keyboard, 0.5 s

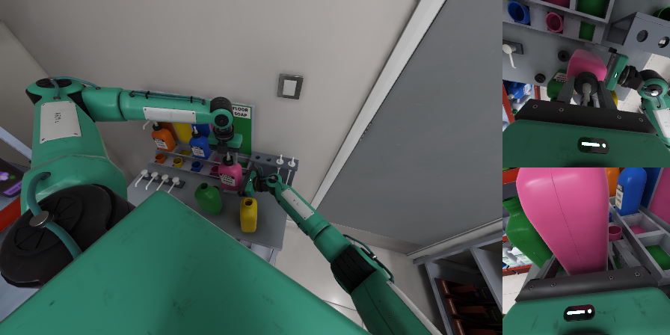R -92 649 460, -91 30 27, 28 0 96, 100. L -88 500 459, 0 100 0, 97 -1 -22, 44. Base. Camera 738, 0 76 64, 100 0 0

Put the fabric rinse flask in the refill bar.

L> a47 r53 w22 q2 x10
